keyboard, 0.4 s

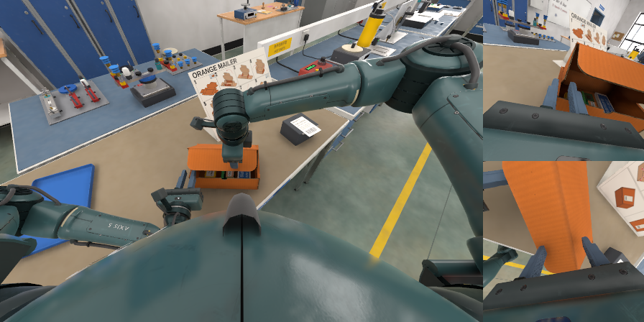R -20 379 327, 0 94 33, 2 -33 94, 69. L -171 452 300, -1 12 99, 100 -6 2, 20. Base. Head 0 52. Camera 1361, 0 79 62, 100 0 0

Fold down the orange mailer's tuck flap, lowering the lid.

R> f4 s3 L> a47 r11 s1 k15 e1
